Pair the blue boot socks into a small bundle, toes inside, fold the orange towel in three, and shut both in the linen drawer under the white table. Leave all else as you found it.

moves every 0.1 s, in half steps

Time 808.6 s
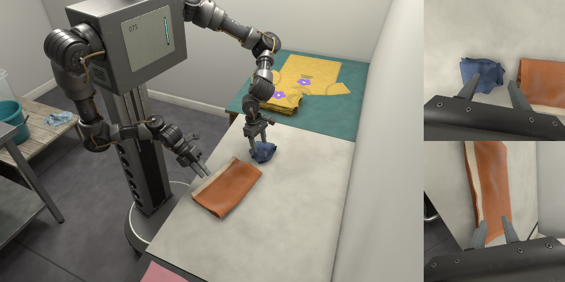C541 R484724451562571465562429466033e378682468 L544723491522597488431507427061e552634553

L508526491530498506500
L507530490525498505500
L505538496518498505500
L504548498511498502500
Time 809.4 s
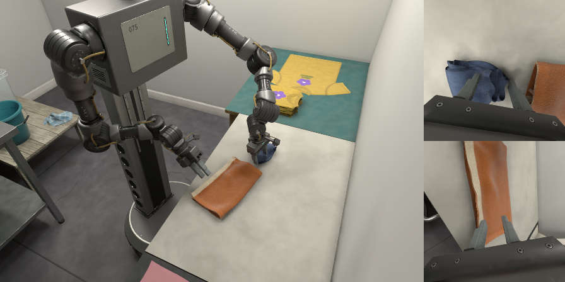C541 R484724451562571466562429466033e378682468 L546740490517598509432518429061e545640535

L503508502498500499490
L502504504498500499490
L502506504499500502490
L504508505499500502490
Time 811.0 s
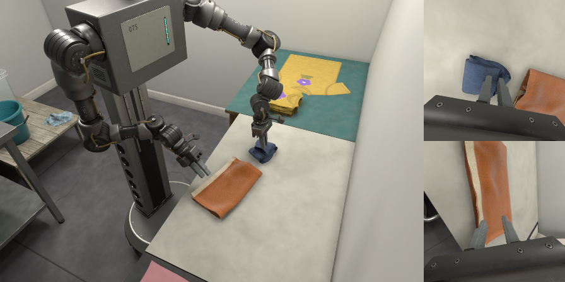C541 R484724451562571466562429466033e378682468 L550724495517598487450497414011e552634560

L509450508482476490489
L505468506490484493500
L501490503497494498500
hold
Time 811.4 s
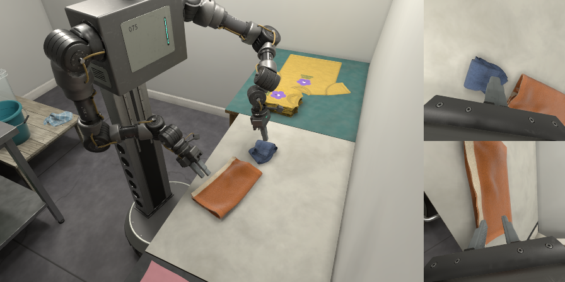C541 R484724451562571465562429466033e378682468 L551717496523595481460492409000e553632566

hold
hold
hold
hold
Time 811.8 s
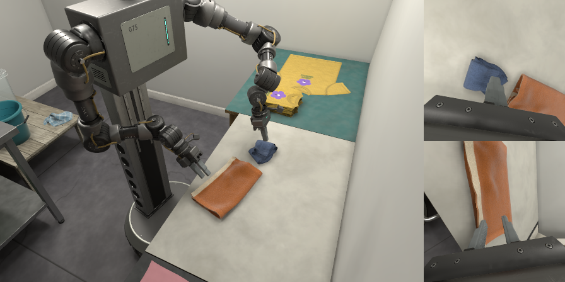C541 R484724451562571466562429466033e378682468 L551717496523595481460492409000e553632566

hold
L493508495509510501520
L488518492518522502539
L486522488521526505500
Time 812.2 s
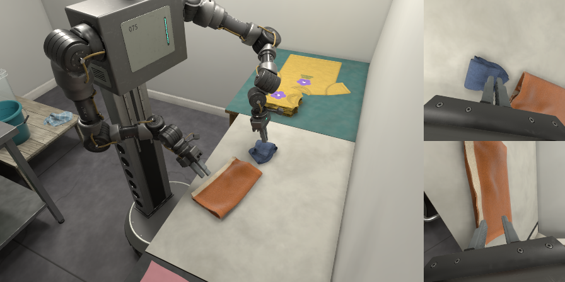C541 R484724451562571465562429466033e378682468 L550719496521597485453497412013e553632562

L488522489521526505540
L487522491522526503531
L486524493522526503537
L487524494519526504500
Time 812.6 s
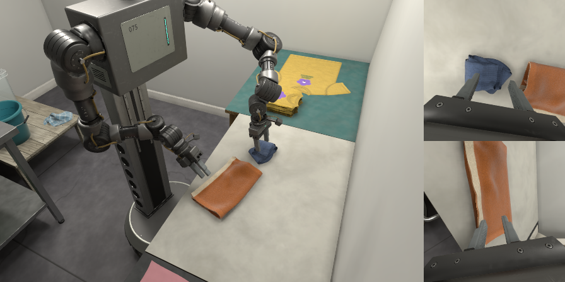C541 R484724451562571465562429466033e378682468 L547724494517599497437508423070e552633550

L489524495519526504509e493498447
L492534494513516502500e491504457
L495544494507508500500
L497550498
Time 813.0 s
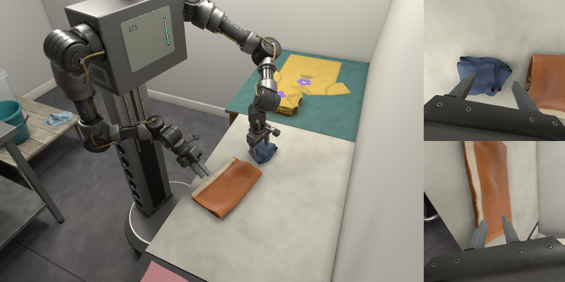C541 R484724451562571466562429466033e378682468 L545731492515599505428514432079e550635542

L499548502
L499542502
L500534500498500499484
L500520500
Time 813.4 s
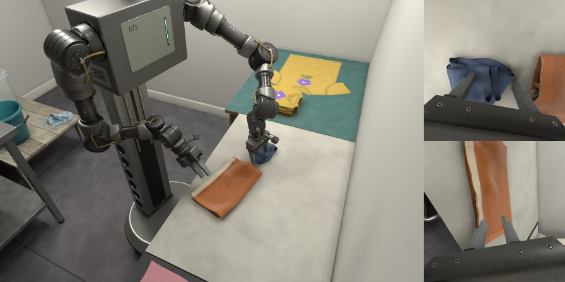C541 R484724451562571466562429466033e378682468 L545740492515599505427515433080e547639540

L502508501500500500468
hold
L500508500499500502490
L500508500499500502490
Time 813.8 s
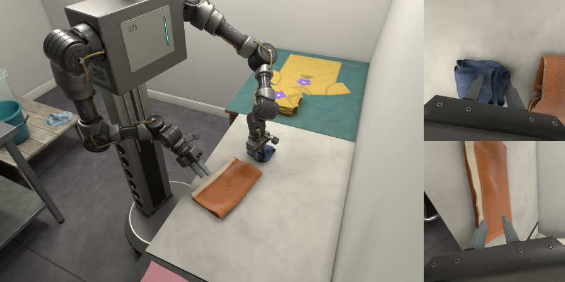C541 R484724451562571465562429466033e378682468 L546740493516599505427515433043e547640540

L499510502498498503490
L497512501498500503490
L499512502498500503490
L497514501498500503490
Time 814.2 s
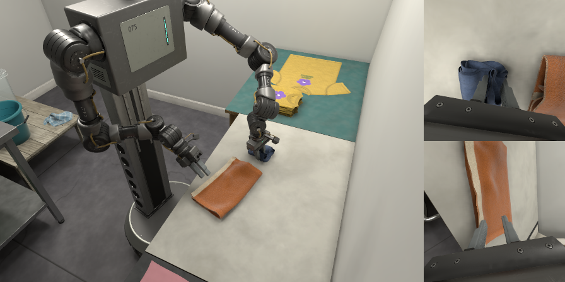C541 R484724451562571465562429466033e378682468 L546740493516599506428516433026e547639541

L497514501498500503490
L496514499498500503490
L496516499498500503490
L496516499498500503491
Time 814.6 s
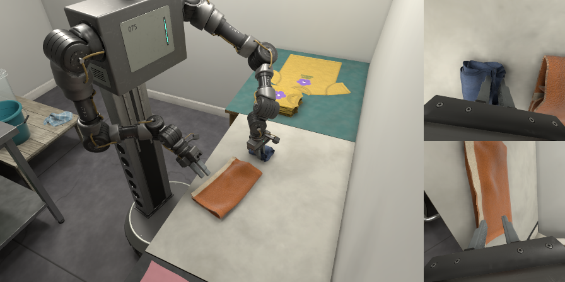C541 R484724451562571465562429466033e378682468 L547740493516599506428516433016e547639541

L496516499498500503492
L496516499498500503492
L496516499498500503493
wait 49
L497490505488490504500
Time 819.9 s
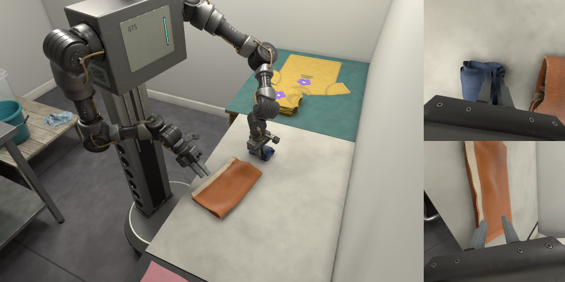C541 R484723451562571465562429466033e378682468 L547740493517598505428516433014e547639541

L499464509479482505500
L505446513475478505500
L505438513476478503500
L505438511477476499500
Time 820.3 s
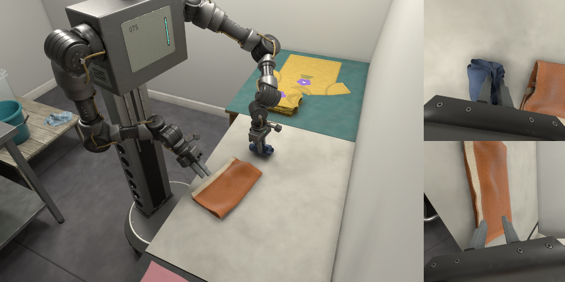C541 R484724451562571466562429466033e378682468 L547731496514599492438503422013e551635555

L505442506480474494500
L507448505482474490500
L508450506482474490500
L507450507481476489500
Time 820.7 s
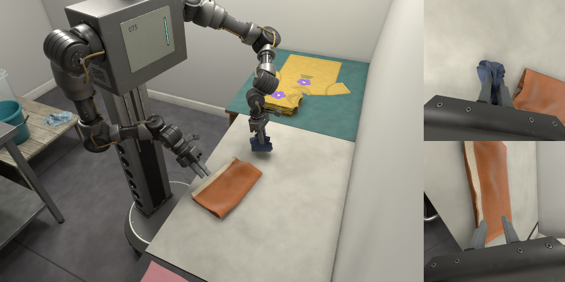C541 R484724451562571466562429466033e378682468 L549719497522596482453494412013e553632566

L506450509484476489500
L504470505490484493500
L503488499
hold
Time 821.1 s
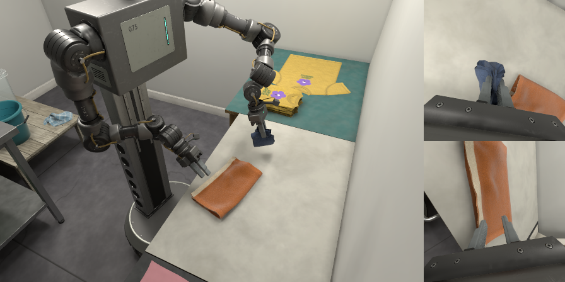C541 R484724451562571465562429466033e378682468 L550712498529593477463489408013e553630570

hold
hold
hold
hold
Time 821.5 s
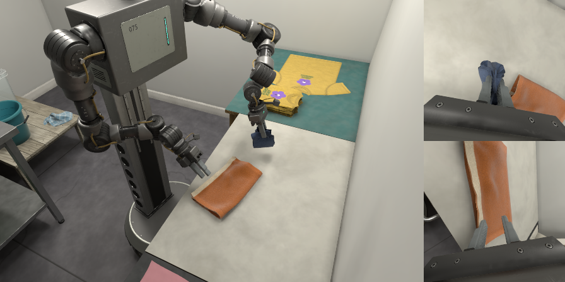C541 R484724451562571466562429466033e378682468 L550712498529593477463489408013e553630570

hold
hold
hold
hold
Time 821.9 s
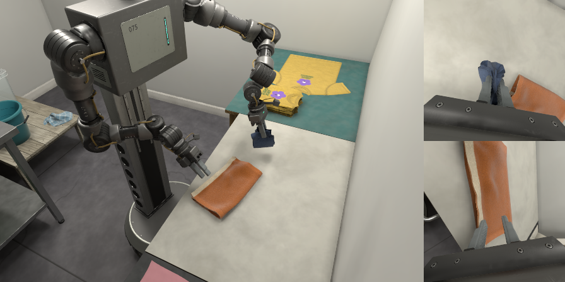C541 R484724451562571466562429466033e378682468 L550712498529593477463489408013e553630570

hold
hold
hold
hold
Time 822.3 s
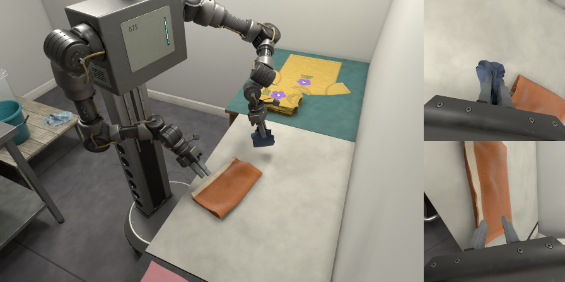C541 R484724451562571466562429466033e378682468 L550712498529593477463489408013e553630570

B497500494
B488500480
B478501463
L493496500 B469501450
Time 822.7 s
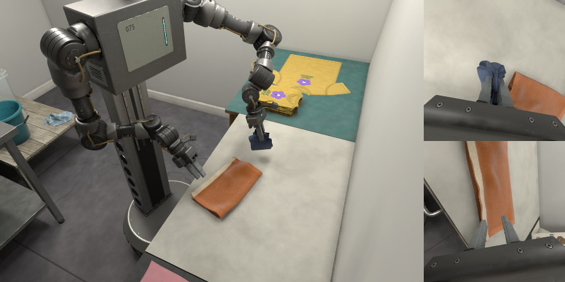C541 R477724450559571462560430462033e372682474 L545713492527593475457489410013e553630564

R490496501 B465502444
B464502442
L500500500 B468501447
B475501460
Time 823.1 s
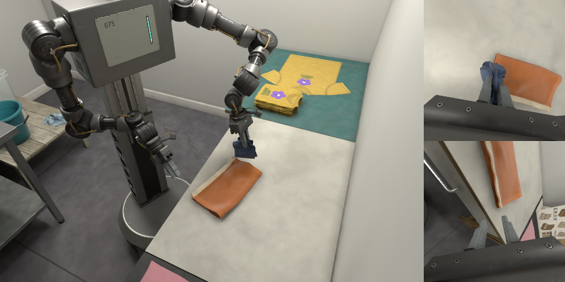C541 R452723451552571452552429452033e353682492 L526712481524593471442489419013e547630550

B486500476
R505502498 L504502499 B494500495
B493500515
R504502499 B486500532
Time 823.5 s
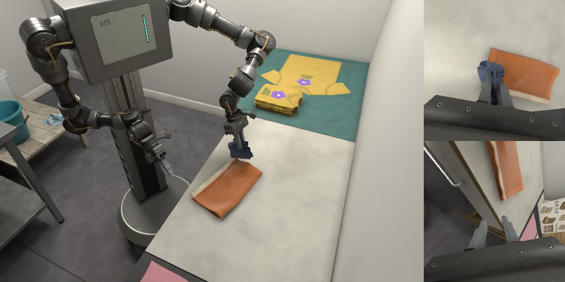C541 R448724453551571451551429451033e349682497 L523712482523593471441489420013e545630550

L499498508 B478499548
B472499559
R497496507 B468498566
L497498501 B469498566
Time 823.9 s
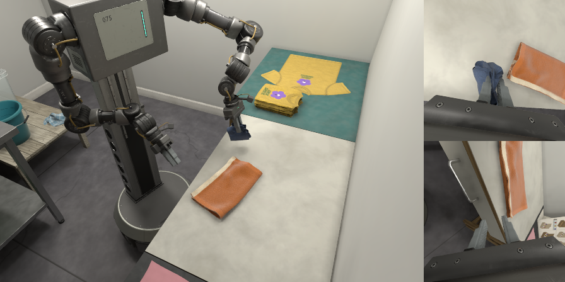C541 R453724472558571460558429460033e349682499 L522712513527593474454489412013e533630583

B472498561
B477499548
B484499533
B493500516
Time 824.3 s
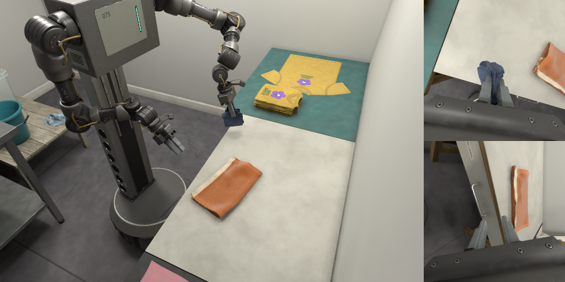C541 R455723488564571469564429470033e349682499 L518712539531593478468489406013e517630611

R500502497 L502502494
hold
hold
hold
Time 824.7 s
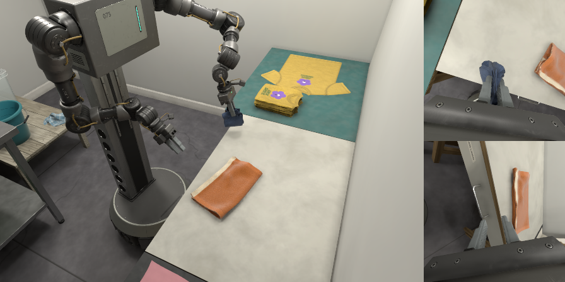C541 R456724488564571470564429470033e349682499 L518713539531593479468489406013e517630612

hold
R499498502
L500500500
hold
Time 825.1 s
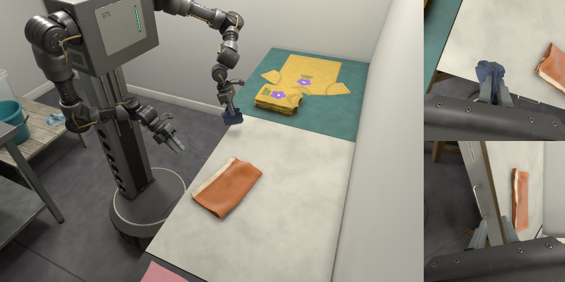C541 R455724489564571469564429470033e349682499 L518712540531593479468489406013e517630611

hold
hold
hold
hold
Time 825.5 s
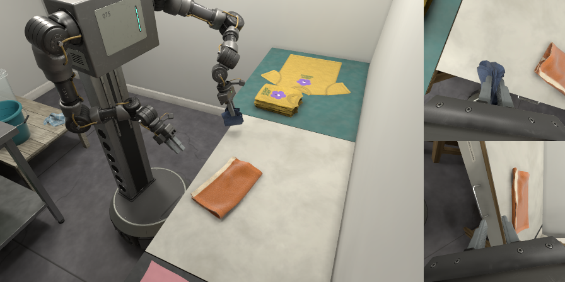C541 R455724489564571469564429470033e349682499 L518712540531593479468489406013e517630611

hold
hold
hold
hold
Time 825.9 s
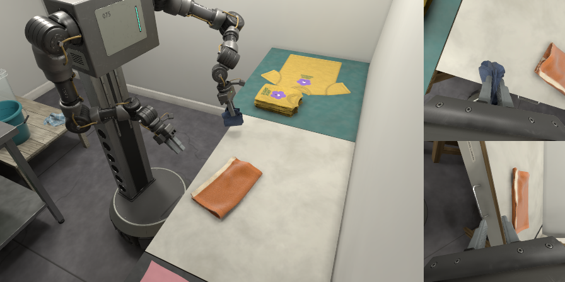C541 R456724488564571470564429470033e349682499 L518712539531593479468489406013e517630611

hold
hold
hold
hold
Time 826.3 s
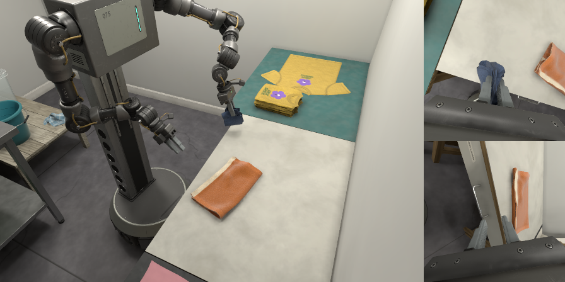C541 R456724489564571470564429470033e349682499 L518712539531593479468489406013e517630611

hold
hold
hold
R509540495
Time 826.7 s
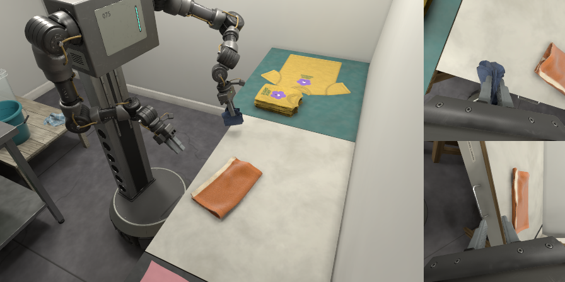C541 R455724489564571470564429470033e349682499 L518712539531593479468489406013e517630611

R519582489
R524602486
R525602484
R527600485
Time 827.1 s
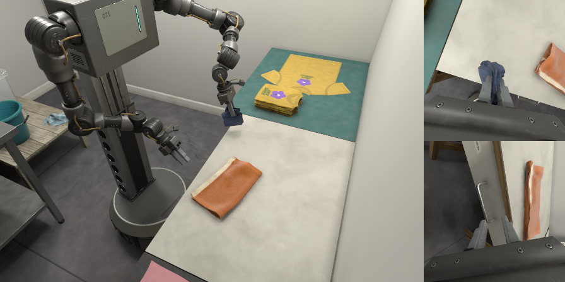C541 R460742486564571469564429470033e354682495 L518712539531593479468489406013e517630611

R530596485
R538584481
R543570478
R542554479
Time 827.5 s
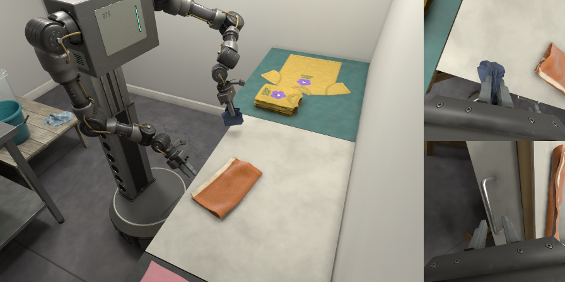C541 R468760482564570469564429470033e368682494 L518712540531593479468489406013e517630611

R534540483502502501481
R520522490
R507508498500500500467
R501502498
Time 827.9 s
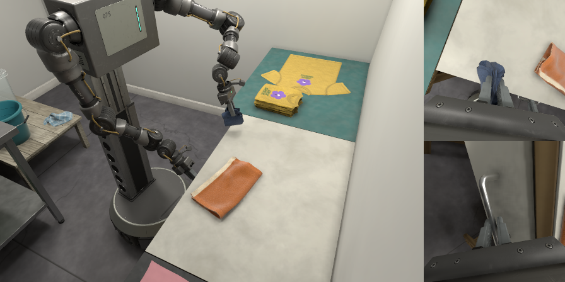C541 R472766480563571469564430469012e377681493 L518712539531593479468489406013e517630611

R505498497
hold
hold
hold
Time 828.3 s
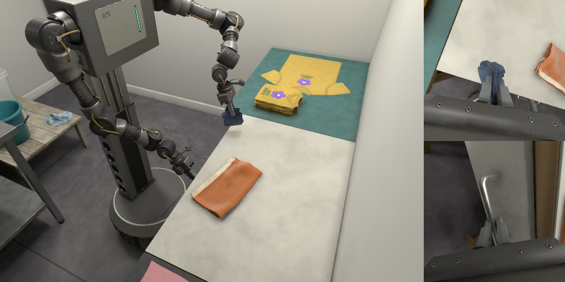C541 R472766480563571469564429469012e377681493 L518712540531593479468489406013e517630611

R491498505
R472498513
R438498530
R406498545
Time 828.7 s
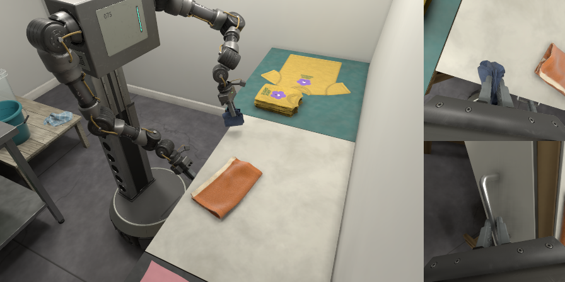C541 R469766482564570469563429470012e372682494 L519713539530593479468489406013e517630611

R388498555
R390498553
R395500550502500504500
R396500548504500508500
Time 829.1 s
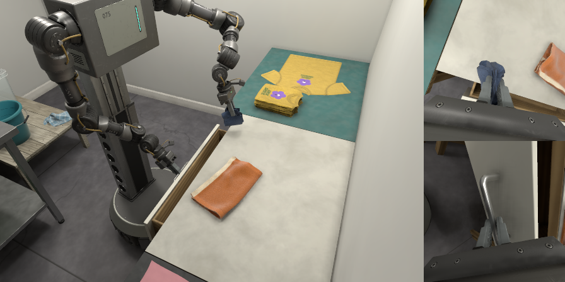C541 R448766492564571469564429470012e354682499 L518712539531593479468489406013e517630612

R394500551509500515500
R388502552511500521500
R387502553513500523500
R388502552511500524500
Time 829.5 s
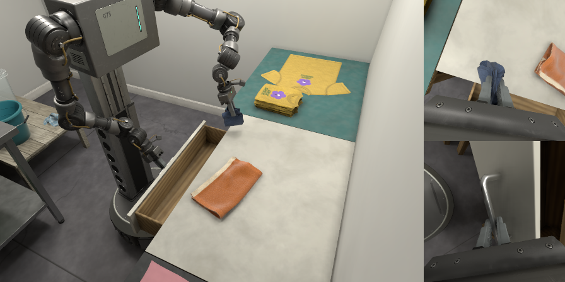C541 R429766501555579474572439466012e339679502 L518712539531593479468489406013e517630611

R388502552511502524500
R391502551511502524500
R408502542511500521500
R430502531509500517500
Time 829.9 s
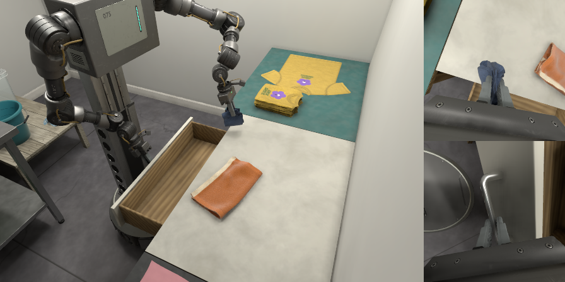C541 R410766510543588479580453462012e327675506 L518712539531593479468489406013e517630611

R458502518507500511500
hold
hold
hold
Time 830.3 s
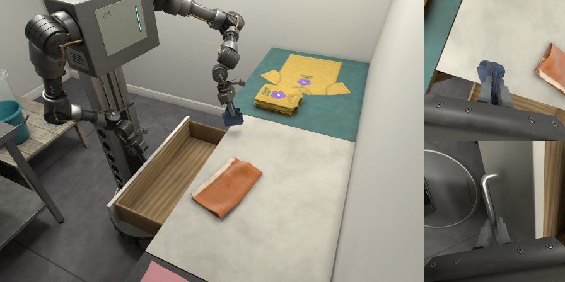C541 R406766512540590481581456461012e326674506 L518712539531593479468489406013e517630611

R490502503502502504516 L460522515506498502500
R492496501 L423544526510498503500
R481460505 L406556533513500503500
R478420503 L406556533515500504500
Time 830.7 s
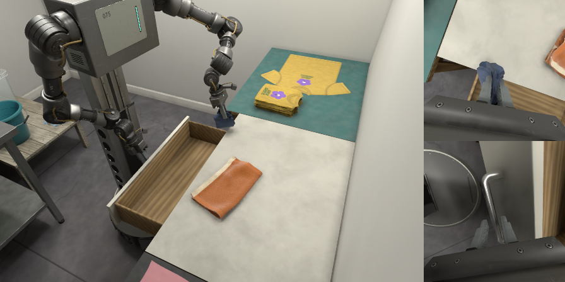C541 R405766512538590481581457461028e324674506 L508718543529594483469493405013e514636608

R498406483 L406558533515498504500
R528412458 L408558532515498504500
R548420439 L412564530515498504500
R559428432 L422572525515498504500
